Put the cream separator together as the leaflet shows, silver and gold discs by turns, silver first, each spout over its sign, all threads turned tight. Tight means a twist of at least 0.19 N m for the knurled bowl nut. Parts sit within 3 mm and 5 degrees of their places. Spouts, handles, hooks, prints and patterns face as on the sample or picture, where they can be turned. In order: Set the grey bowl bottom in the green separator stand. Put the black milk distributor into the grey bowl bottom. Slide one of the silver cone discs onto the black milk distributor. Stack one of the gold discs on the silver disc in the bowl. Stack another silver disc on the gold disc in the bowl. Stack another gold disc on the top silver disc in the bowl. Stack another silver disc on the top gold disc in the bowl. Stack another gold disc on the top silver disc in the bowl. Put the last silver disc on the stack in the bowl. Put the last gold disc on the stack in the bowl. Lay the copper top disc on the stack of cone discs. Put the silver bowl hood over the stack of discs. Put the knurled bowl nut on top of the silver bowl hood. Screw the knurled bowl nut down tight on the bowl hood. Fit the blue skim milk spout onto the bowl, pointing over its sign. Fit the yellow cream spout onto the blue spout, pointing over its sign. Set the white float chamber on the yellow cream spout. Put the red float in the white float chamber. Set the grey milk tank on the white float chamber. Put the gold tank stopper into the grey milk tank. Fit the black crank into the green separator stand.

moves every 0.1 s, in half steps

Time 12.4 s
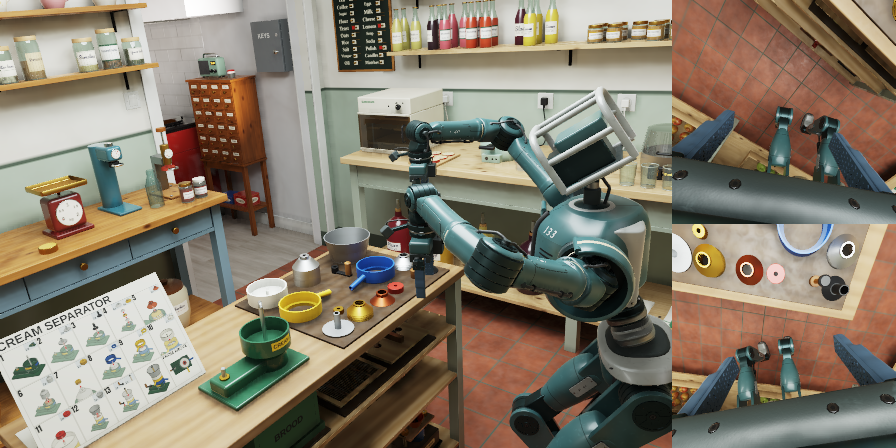C521 R545641652499600500532501595110e616599677 L532658551500600499532501595110e553613480

hold
R500496500 L500494500
R500482500e500482500 L500482500e500482500
R500464500e500464500 L500466500e500464500
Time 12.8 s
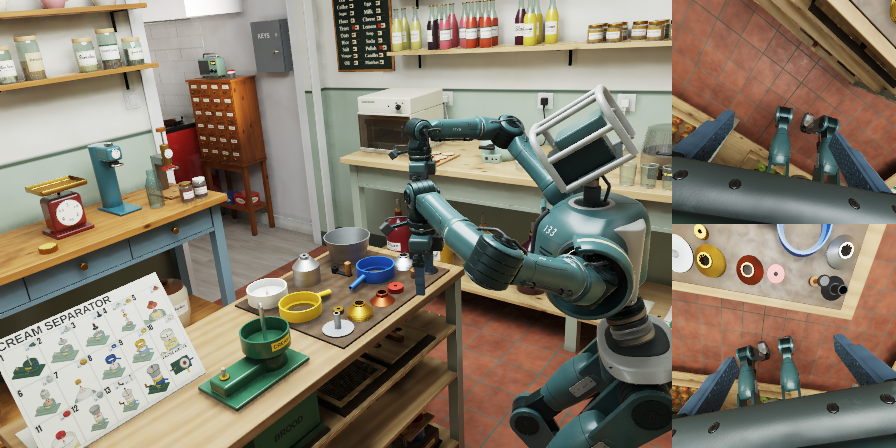C521 R545638652499600500532501595110e616598677 L532655551500600499532501595110e553612480

R500452500e500454500 L500454500e500454500
R500448500e500454498 L500446500e500454502
R500452500e500456498 L500450500e500456502
R500456500e500458500 L502458500e500458500
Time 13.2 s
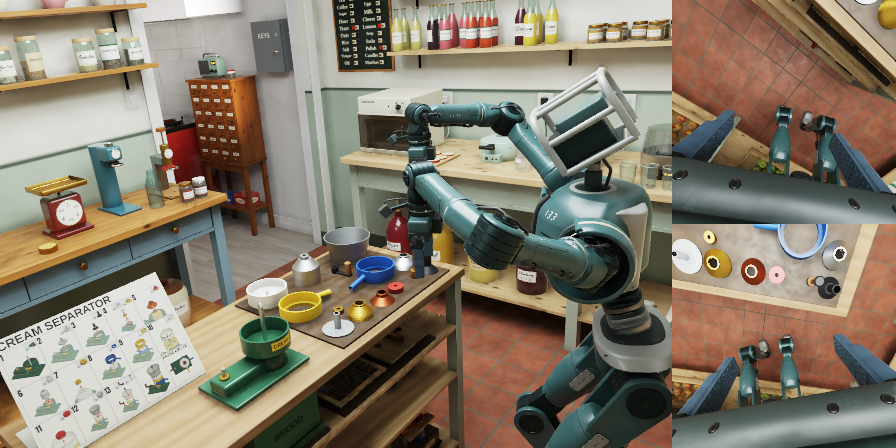C521 R545627652499600500532501595110e616588677 L532644551500600499532501595110e553602481

R500458500e500458500 L500460500e500458500
R500466500e500460502 L500464500e500460500
R500480500e502468504 L500478500e498470498
L500494500e498488498
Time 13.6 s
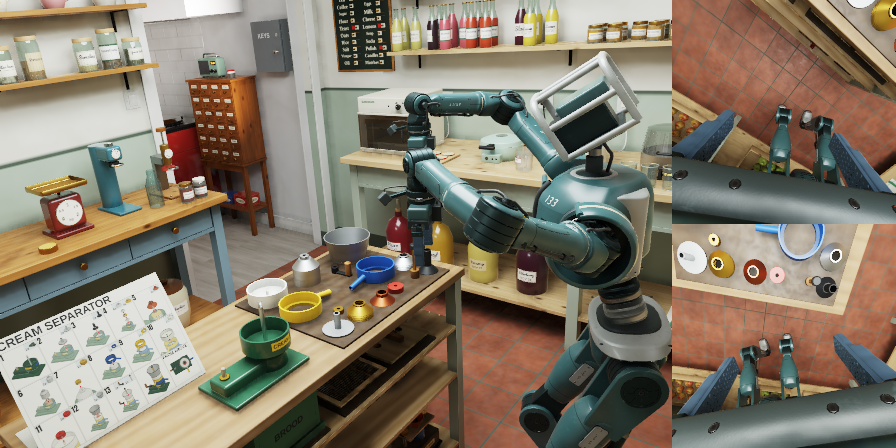C521 R546621652499600500532500595110e616580677 L532637551500600499532501595110e553594480

Le500498500
hold
hold
hold
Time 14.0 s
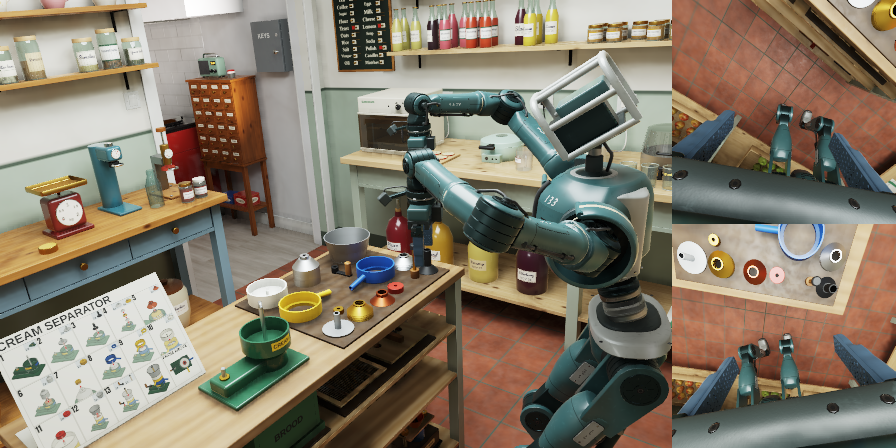C521 R545621652499600500532501595110e616579677 L532638551500600499532501595110e553594480

L499508486500498500500
L496520470500496500500
L493534448500488500500
L492544429500480500460
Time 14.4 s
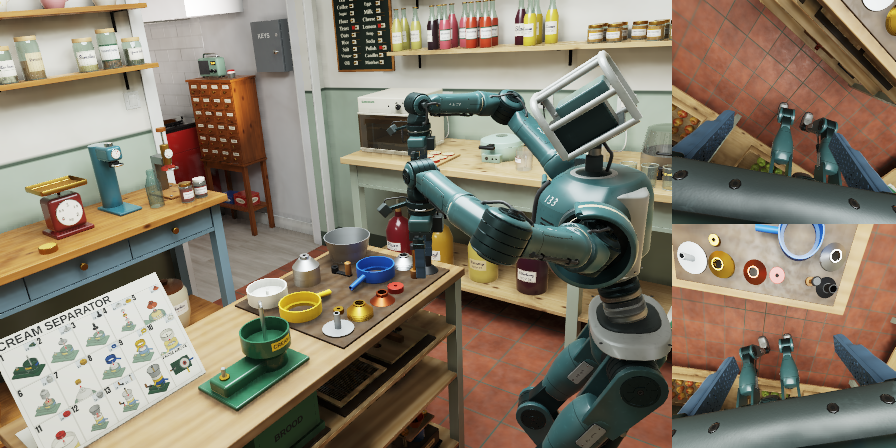C521 R545621653499600500532501595110e616579677 L531643543500600499526501597110e555597475

L489550419500474500460
L489554415500472500460
L489556413500472500460e546544439
L489556413500474500460
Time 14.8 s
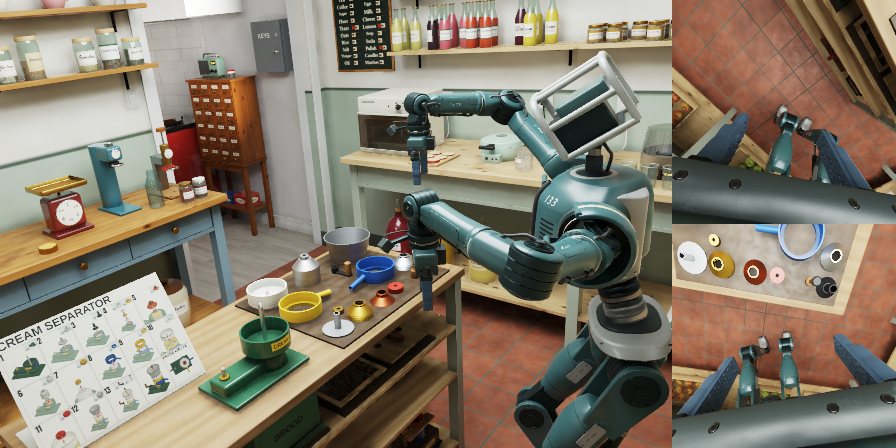C521 R545621652499600500532501595110e616579677 L529655524500600500505500600075e563608461

L489554413500474500460
L489556413500472500465
L489556415500472500500
L489558415498472500500
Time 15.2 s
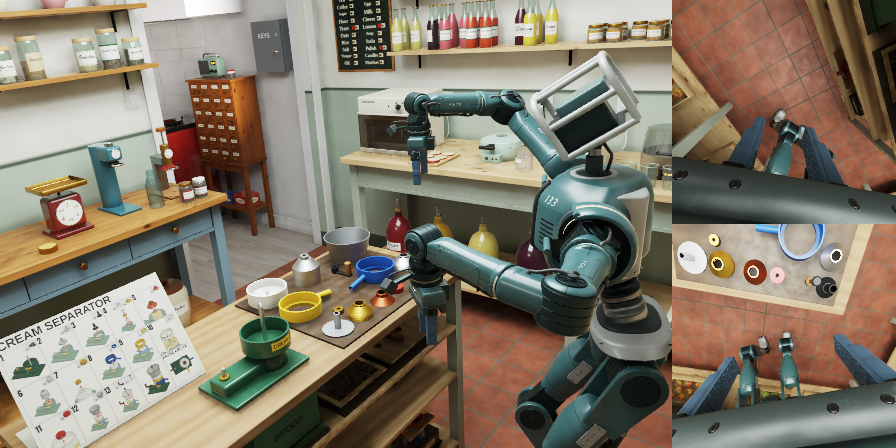C521 R545621652499600500532501595110e616580677 L527666508500600501487499599044e574619450

L489560415498474500500
L491562419500474502500
L491564421500474502500
L490568425500478500500
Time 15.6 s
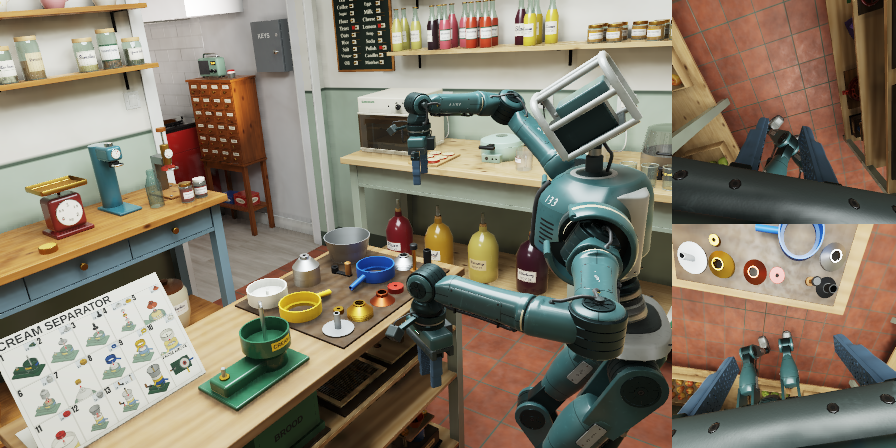C521 R545621652499600500532501595110e616580677 L524681488500600500466500594036e584628445

L492570437500484500500
L493568452498488500500
L496552472
L499534488500498502500
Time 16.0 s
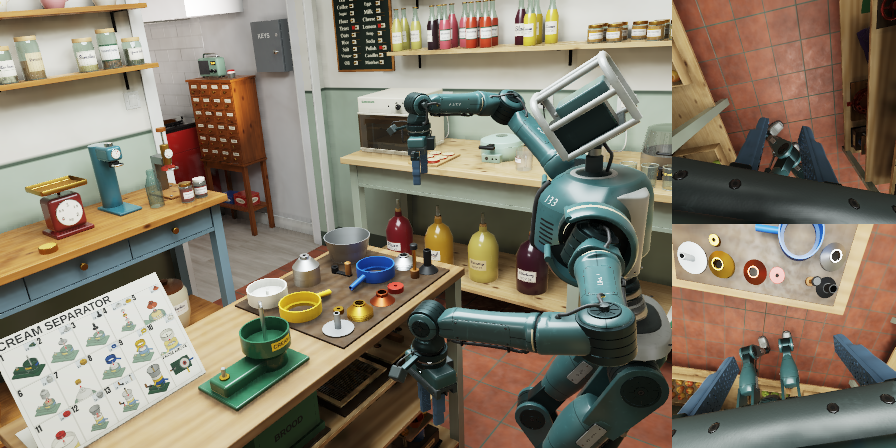C521 R545621652499600500532501595110e616579677 L523694479501600500459500591036e588630443

L500516496
L500506500
hold
hold
L500498500
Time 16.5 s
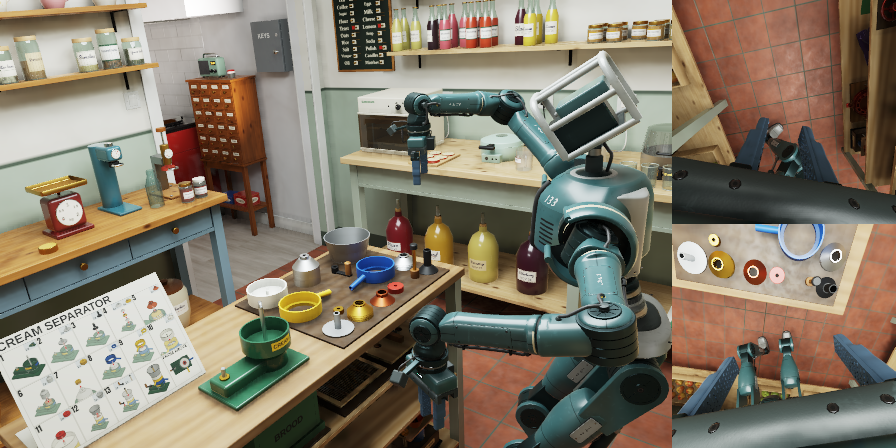C521 R545621653499600500532501595110e616579677 L523696479500600500459500591036e588630443

B502500494
B505499483
B509498471
B512498460
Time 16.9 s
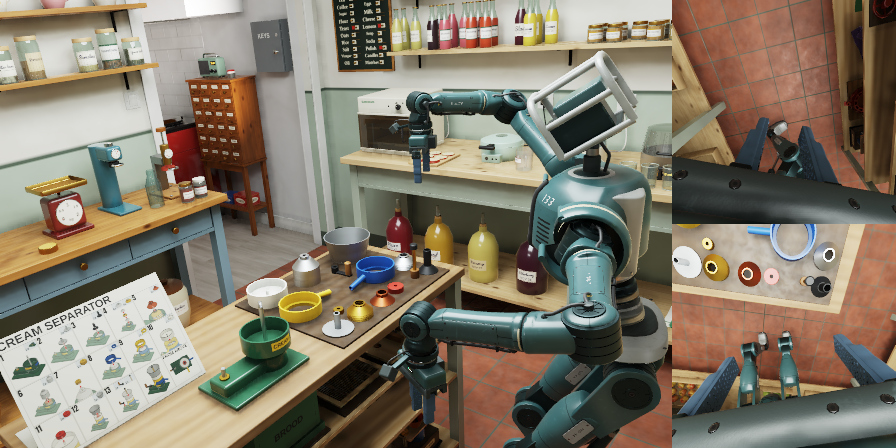C521 R548621658499600500536500593110e620579679 L517696486500600500463500593036e581630447

B515497450
B518497441
B520496434
B521496429
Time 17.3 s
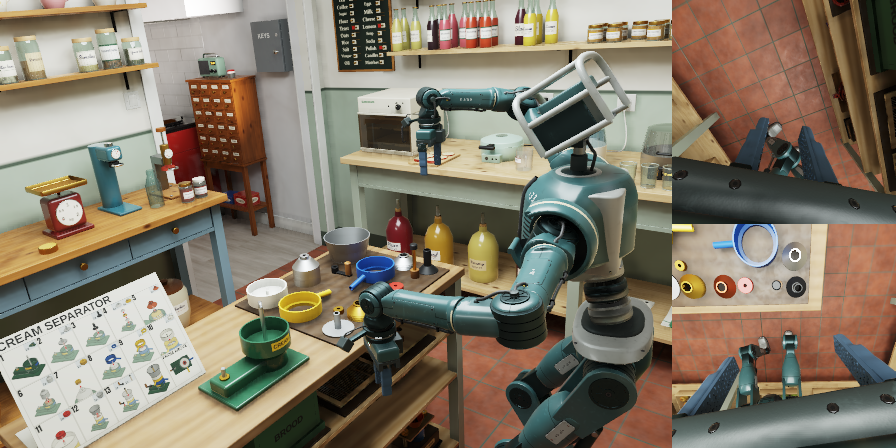C521 R558621677499600500552501585110e633579685 L499696512500600500480500598036e555630463

B522495425
B523495423
B523495423
B523495425
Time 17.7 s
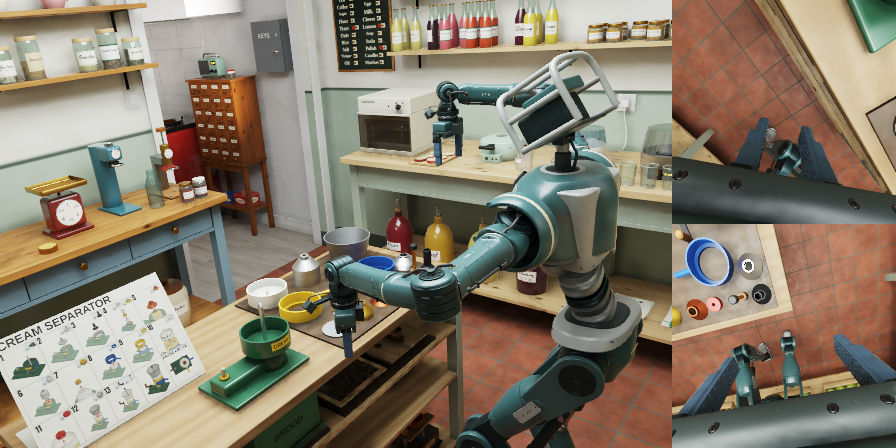C521 R574621696499600500568501573110e652580690 L483696547500600500500500600036e525630492

B521495428
B519496434
B517497442
B515497451
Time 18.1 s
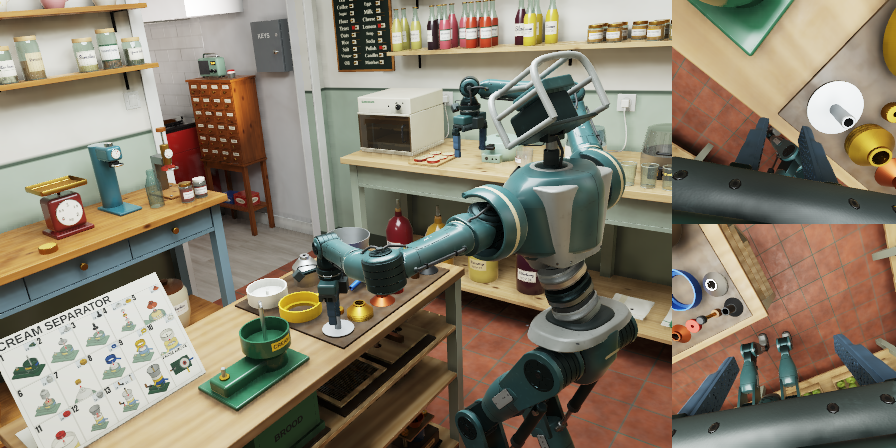C521 R596621713499600500582501557110e669580690 L475696586500600500521500598036e504630522

B512498460
B509498471
B505499483
hold
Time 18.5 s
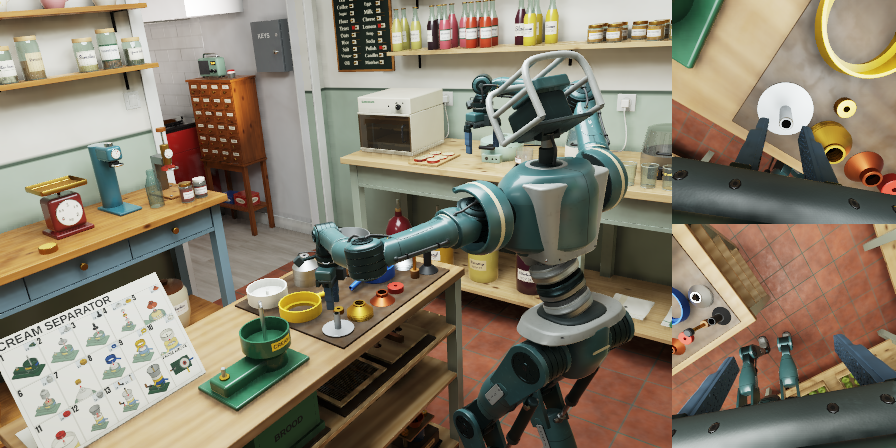C521 R608621720499600500588501548110e677580690 L474696607500600500532500595036e497630537

hold
hold
hold
hold
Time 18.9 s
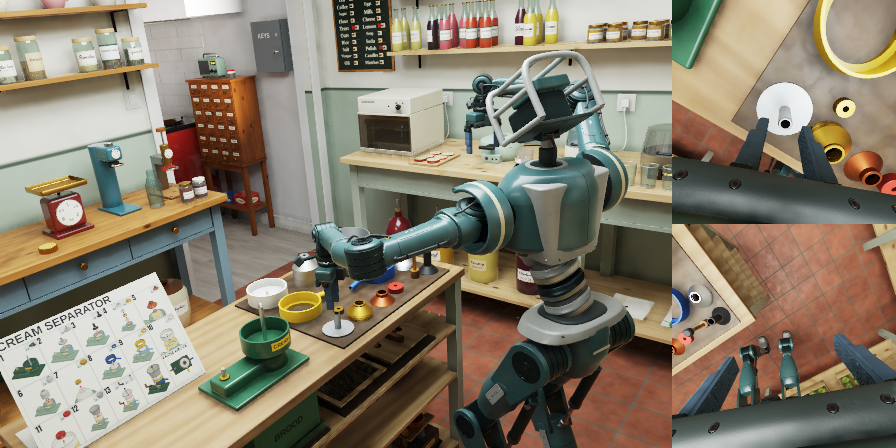C521 R608621720499600500588501548110e677579690 L474696608500600500532500595036e497630537

L504516500
L508532500500502500500
L508540502
L506538502
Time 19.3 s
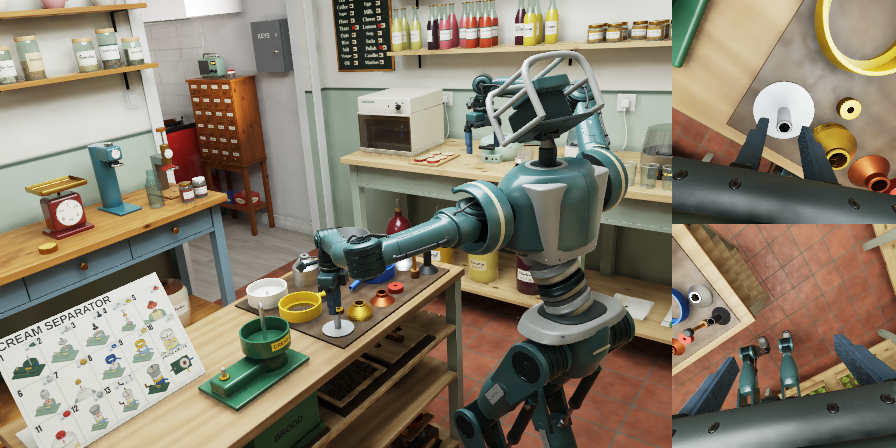C521 R608621720499600500588501548110e677579690 L475701608500600500533500594036e497630538

L502528500
L502520498
L500510500
hold
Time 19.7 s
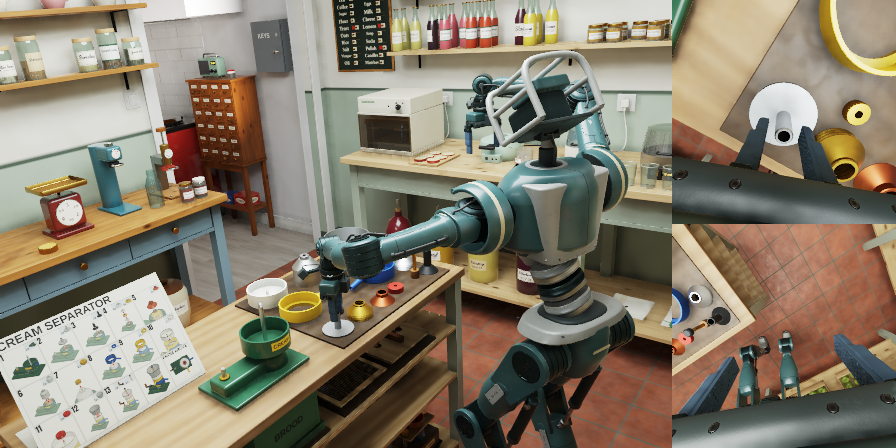C521 R608621720499600500588501548110e677579690 L475706608500600500533500595036e496630539

hold
L500500500500500500474
hold
hold
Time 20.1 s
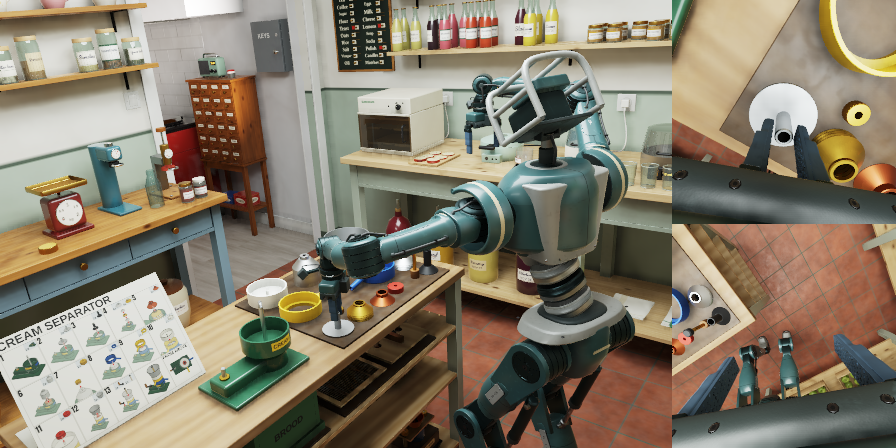C521 R608621720499600500588501548110e677579690 L475706608500600500533500595025e496630539

hold
hold
hold
hold
hold
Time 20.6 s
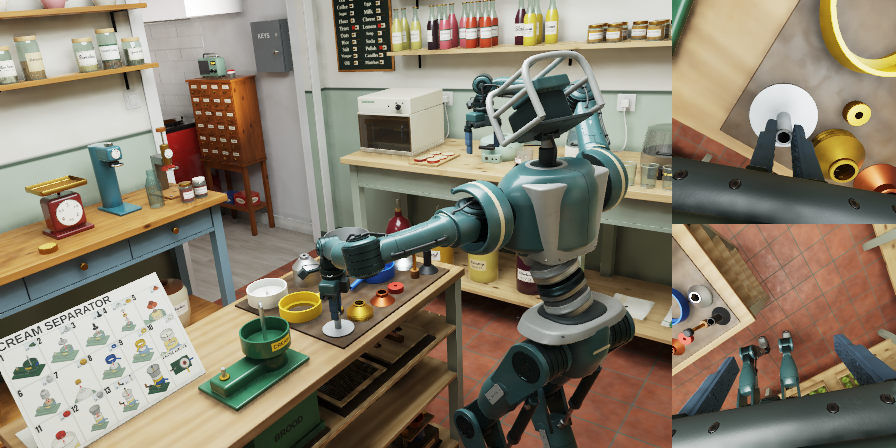C521 R608621720499600500588501548110e677579690 L475706608500600500533500595018e496630539

L500482500
L500458500
L496430496
L490408491
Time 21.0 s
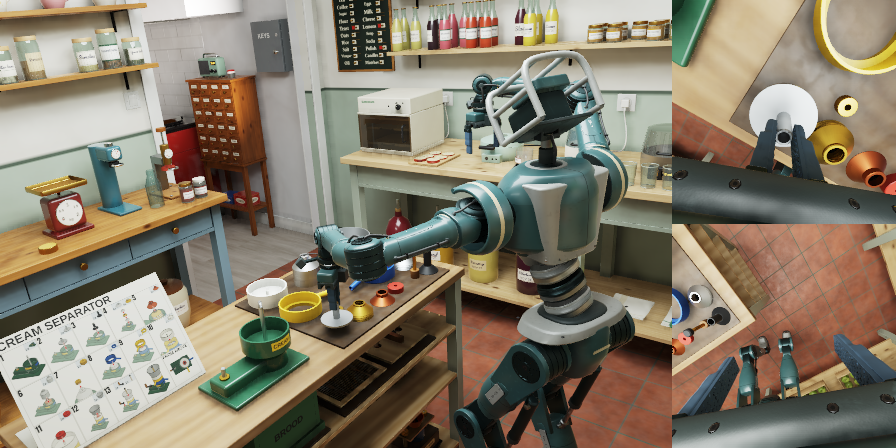C521 R608621720499600500588501548110e677580690 L475697608500600500533500594018e497630537

L481398485498498500500
L469398478498492500500
L458404470500486500500
L448414461500482500500
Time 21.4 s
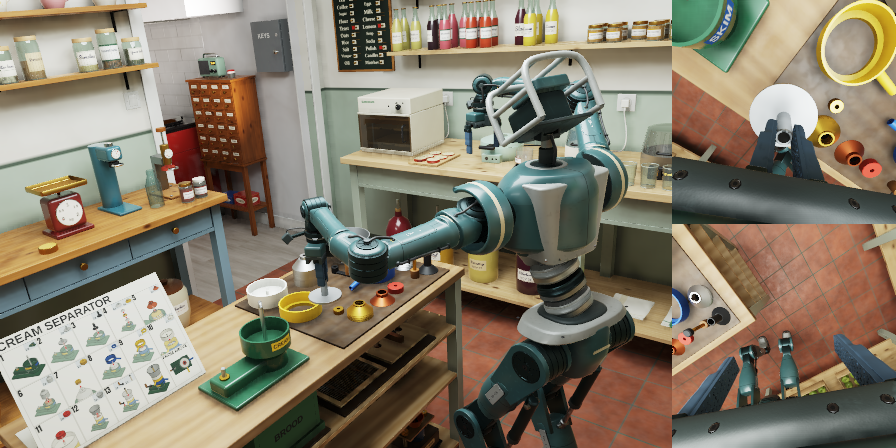C521 R608621720499600500588501548110e677579690 L467673602500600500526500597018e499630535

L437426452500480500500
L429436448500476500500
L421446443500474500500
L417454441498472500500
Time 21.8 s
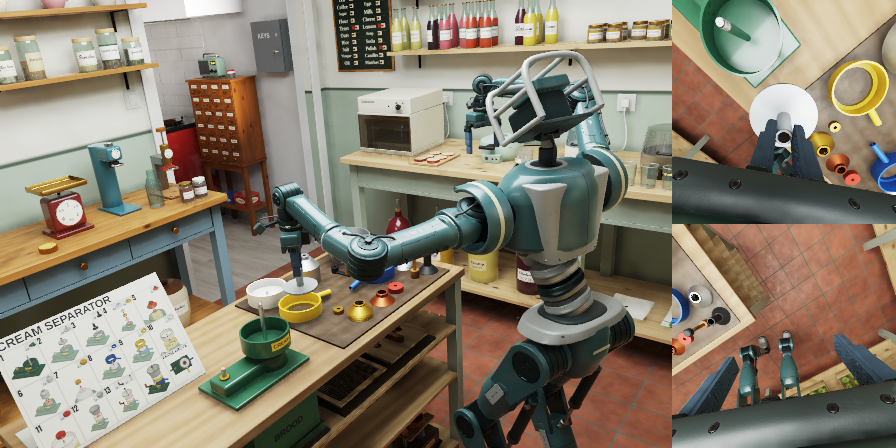C521 R608621720499600500588501548110e677579690 L451660590501600501508499600018e498629536

L415462439498470502500
L415468439500470502500
L417476441500472502500
L425484446498476502500
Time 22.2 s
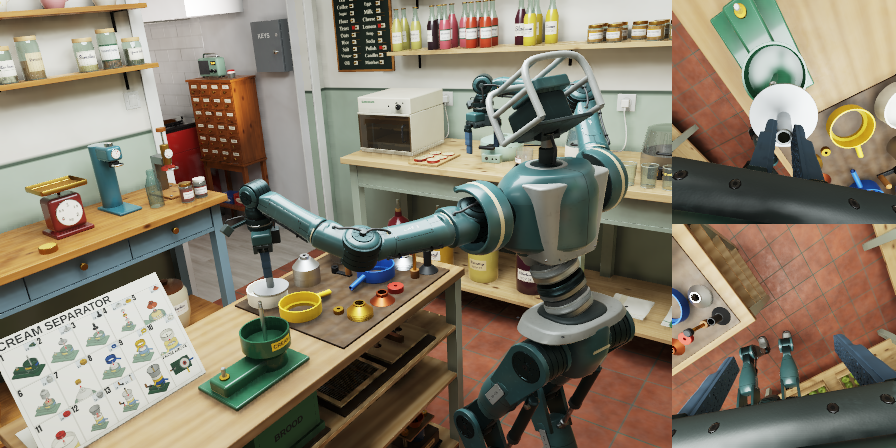C521 R608621720499600500588501548110e677579690 L434653577501600501486499599018e495625541

L446500461498486502500
L467512478498494502500
L484512491
hold
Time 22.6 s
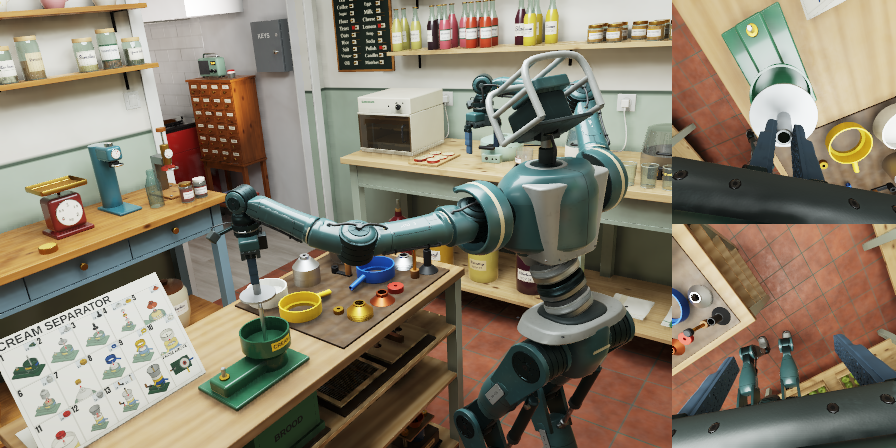C521 R608621720499600500588501548110e677579690 L428655573501600500482500598018e493623546

hold
L500500500
hold
L502506494
L504514492
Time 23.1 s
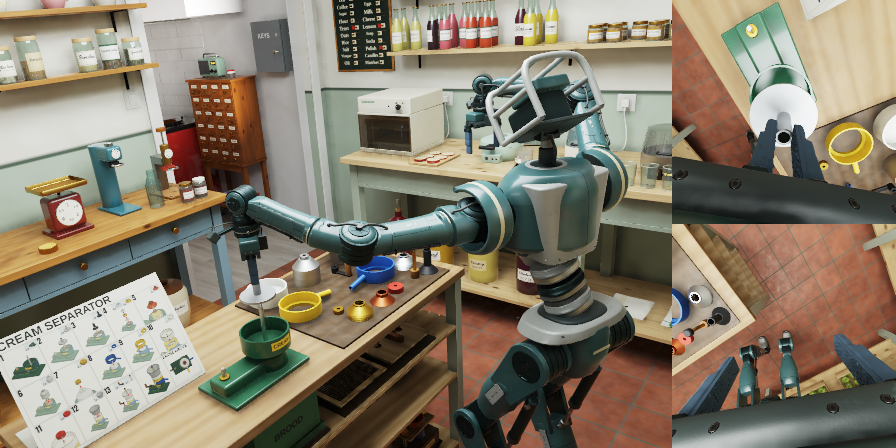C521 R608621720499600500588501548110e677579690 L428656573500600500482500598018e494624545

L504518494
L502520496
L500522498
L500522500
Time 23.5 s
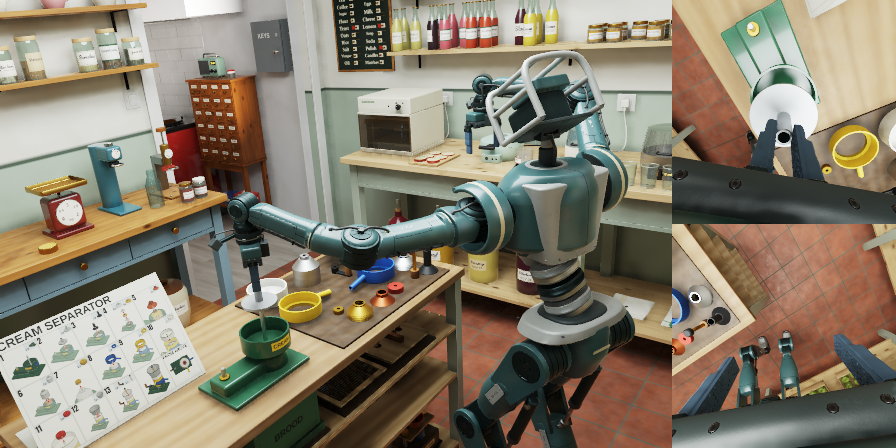C521 R608621720499600500588501548110e677579690 L428660572500600500482500598018e495625543

L500522500
L500522500
L500530500
L500540500
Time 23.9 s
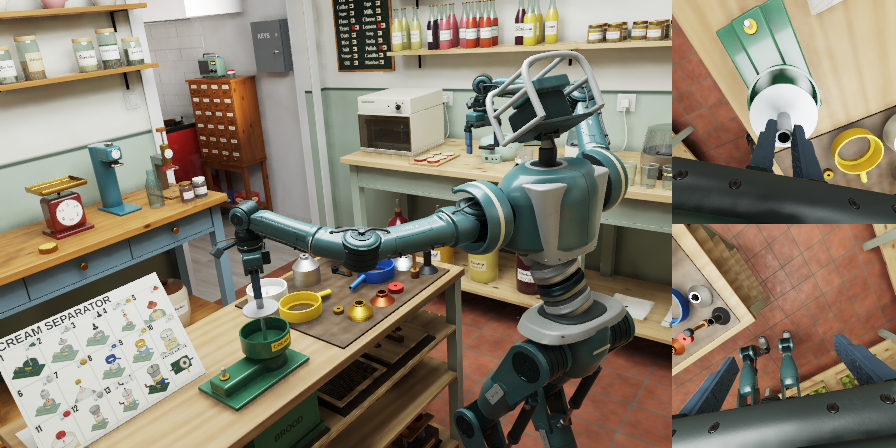C521 R608621720499600500588501548110e677579690 L428666572500600500482500598018e495626541

L500550500
L500556500
L500558500
L498556500
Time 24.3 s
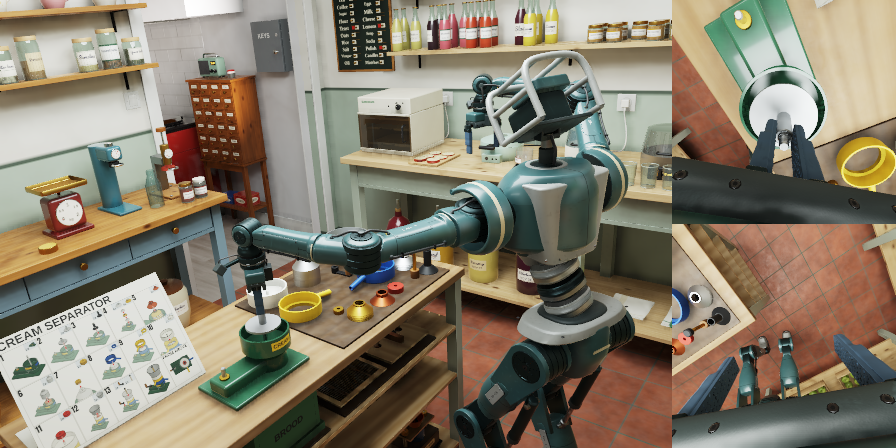C521 R608621720499600500588501548110e677579690 L428676572500600500482500598018e496627540

L498554498
L500550498500500502500
L500536498
L498520500
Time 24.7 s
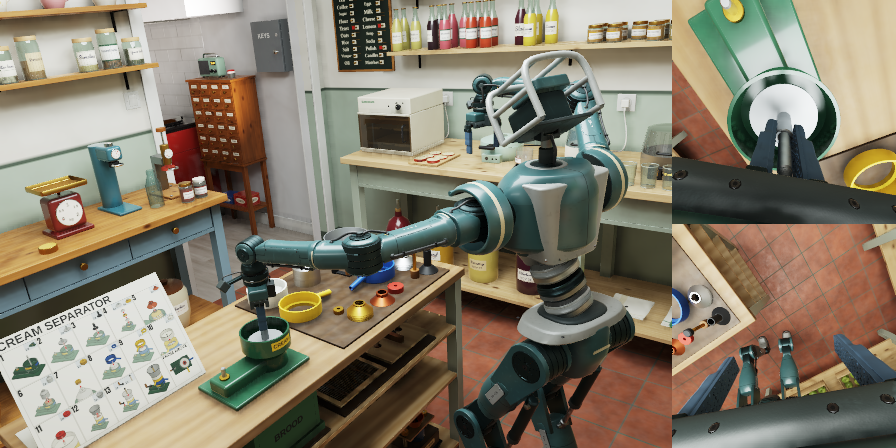C521 R608621720499600500588501548110e677579690 L428688572500600500482500598018e496628539

L498508500
hold
hold
L500500500
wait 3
L500500500500500500518
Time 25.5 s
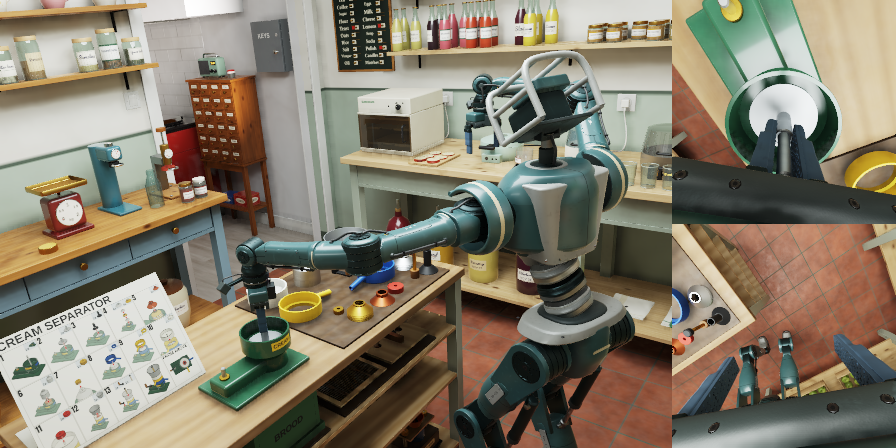C521 R608621720499600500588501548110e677580690 L428689572500600500482500598018e496628540

hold
hold
hold
hold
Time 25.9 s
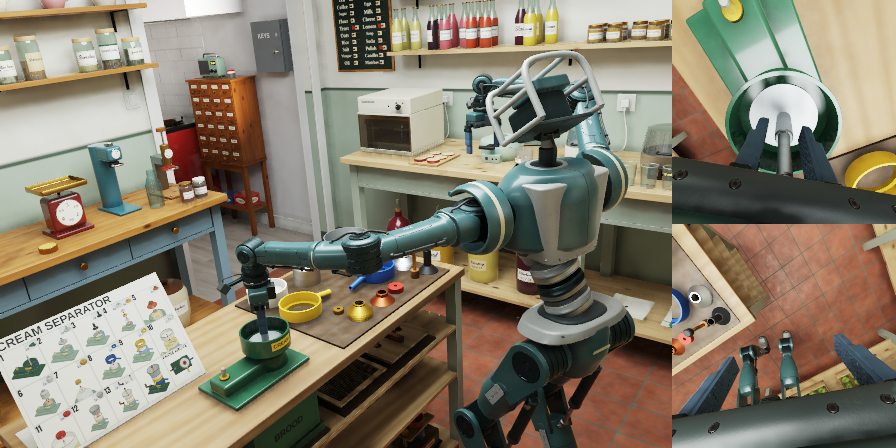C521 R608621720499600500588501548110e677579690 L428689572500600500482500598036e496628540

L500486500
L500468498
L500440500
L502418502
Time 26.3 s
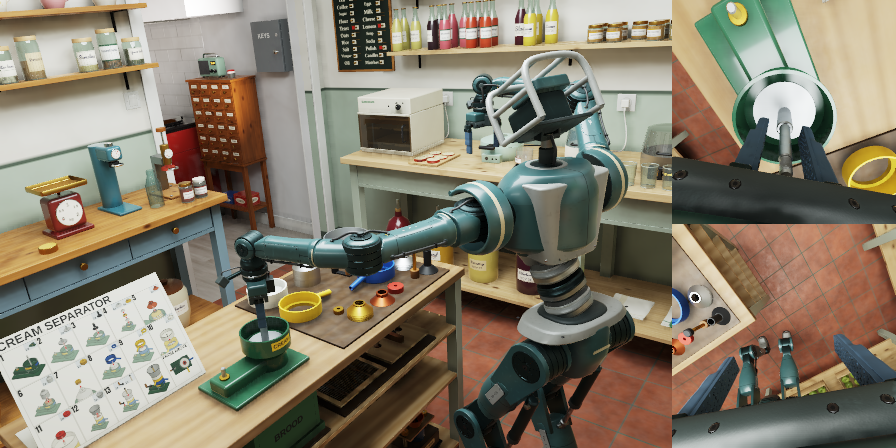C521 R608621720499600500588501548110e677579690 L428682572500600500482500598036e496628539

L511404511
L523402521
L542418538
L559440555500500498506
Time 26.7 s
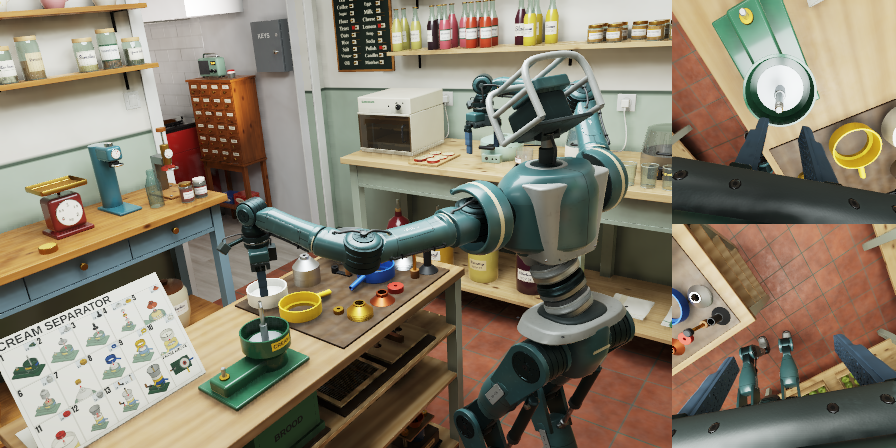C521 R608621720499600500588501548110e677579690 L433662577499600500482500598036e496626539

L570470566
L576496572
L580510573
L580516575
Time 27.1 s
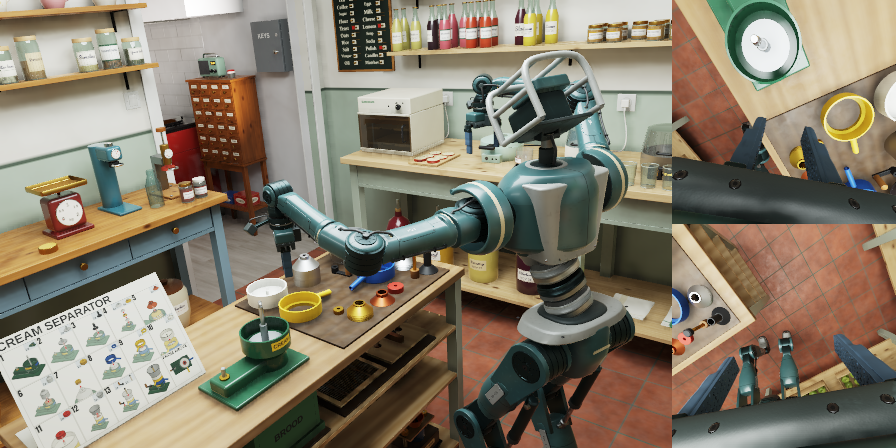C521 R608621720499600500588501548110e677579690 L449659591499600500482500598042e497627538

L580518575
L580518577
L580518575
L580518575
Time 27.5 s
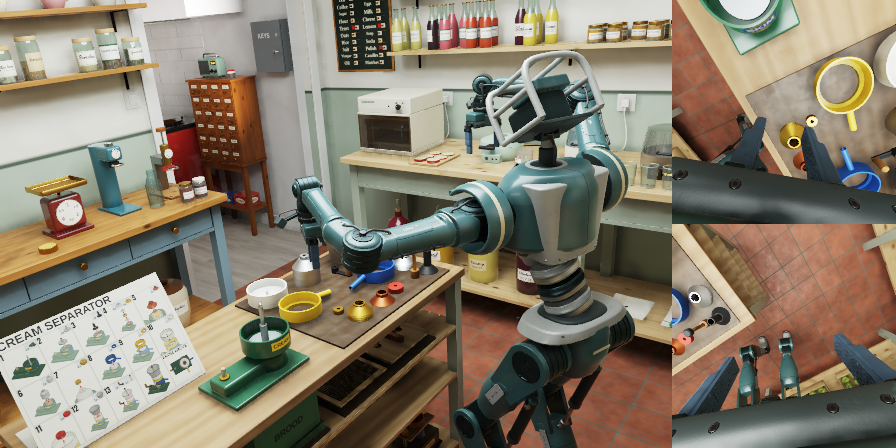C521 R608621720499600500588501548110e677579690 L466662607499600500482500598042e495626541

L580518575
L580516575
Re500500500 L578516575e483484549
L578516575
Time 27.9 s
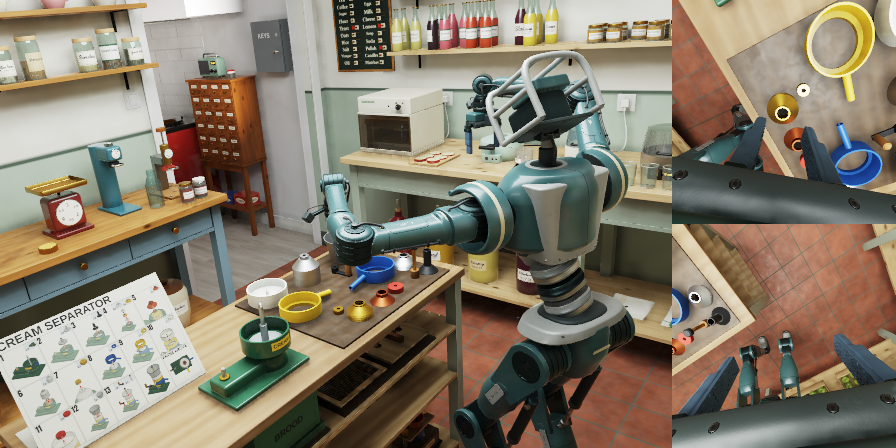C521 R608621720499600500588500548110e677579690 L484666624500600500482500598042e492624550

L578514575
L580518573
L578516573
L578514575502500498500
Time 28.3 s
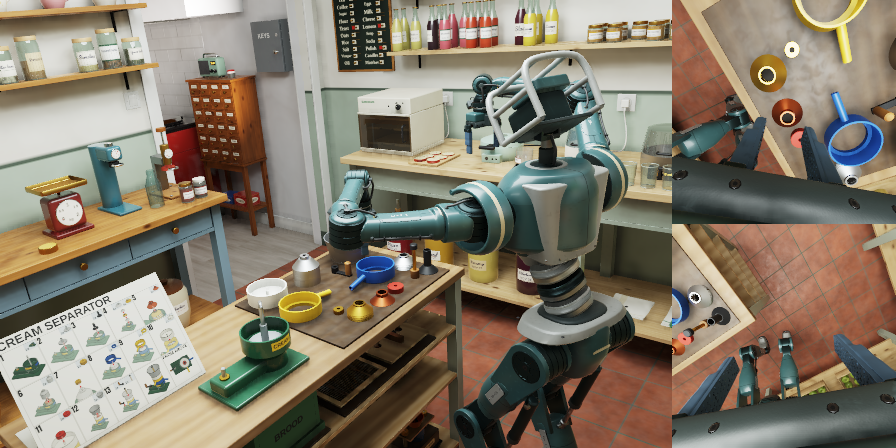C521 R608621720499600500588500548110e677579690 L501670639499600500482500598042e488621566

L578514575
L578516573e503488590
L578516573
L578514575
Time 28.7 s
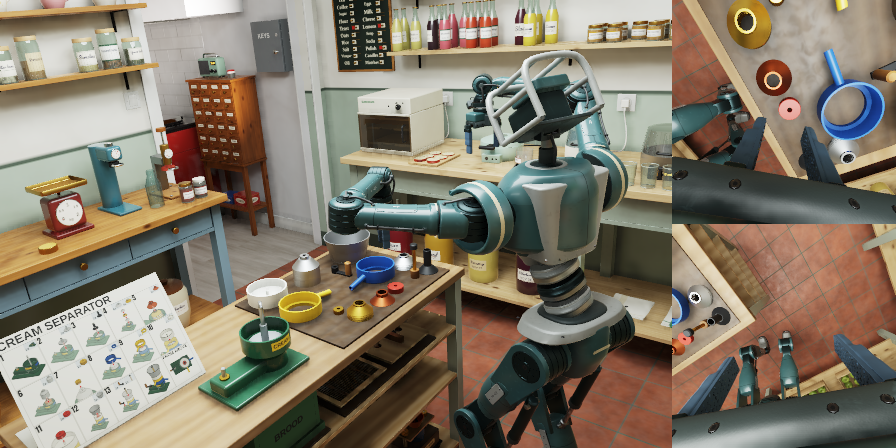C521 R608621720499600500588500548110e677579690 L518673655500600500482500598042e489619586

L578516575500500498500
L578516573
L578516573
L578516573e545498593
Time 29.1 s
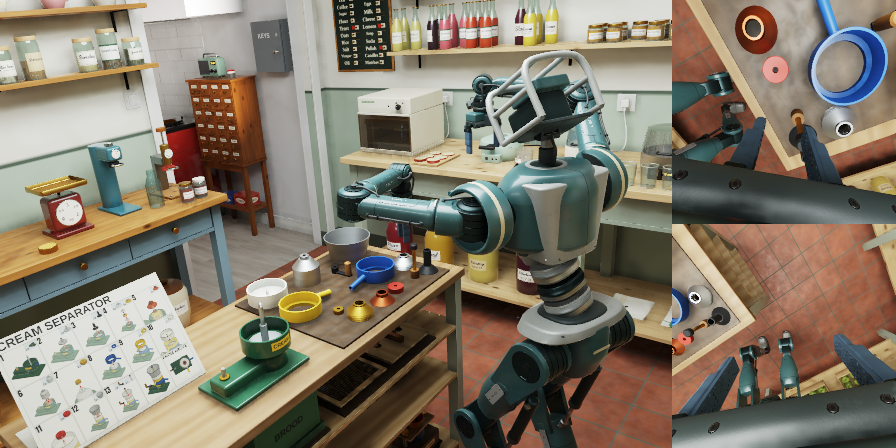C521 R608621720499600500588500548110e677579690 L535676671500600500481500598042e496620608

L576520572
L574526570
L565542562
L553556551
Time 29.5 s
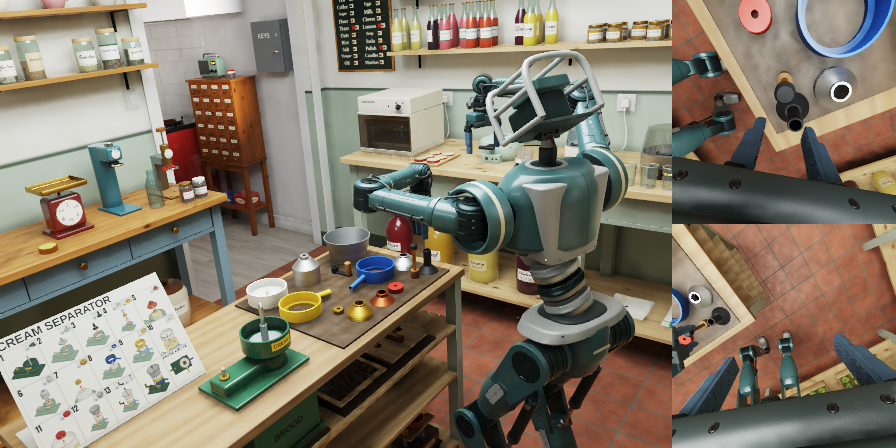C521 R608621720499600500588500548110e677579690 L549681685500600500482500598042e507622626

L532552532
L513540513
L504522502
L500508500
